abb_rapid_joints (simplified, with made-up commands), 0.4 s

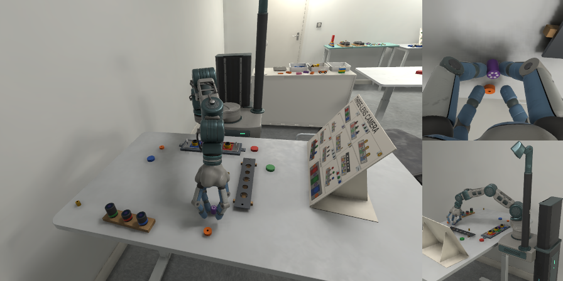R joints 47 -68 49 65 9 45 -36, 736 54 32, 36 3 -93, 60 76 26, 37, tips 0 -24 157, 25 0 160, 0 32 158, -32 0 158. Torso joints 580. Base. Camera 1165 189 568, -82 -23 -52, -23 97 -7
MoveAbsJ [46.6,-67.6,48.5,65.3,8.5,45.3,-35.7], v10, fine, tool0;
g_MoveTo 36.8;
Set_thumb [0.0,-23.9,156.9];
Set_index [25.4,0.0,159.9];
Set_middle [0.0,31.9,157.8];
Set_ring [-31.9,0.0,157.8];
Set_torso [579.6];
Set_base [0.0,0.0,0.0];

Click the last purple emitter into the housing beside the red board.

MoveAbsJ [46.8,-68.0,48.8,66.0,8.8,44.6,-35.6], v20, fine, tool0;
g_MoveTo 34.7;
Set_thumb [0.0,-22.3,156.9];
Set_index [20.6,0.0,158.4];
Set_middle [0.0,31.8,157.8];
Set_ring [-31.8,0.0,157.8];
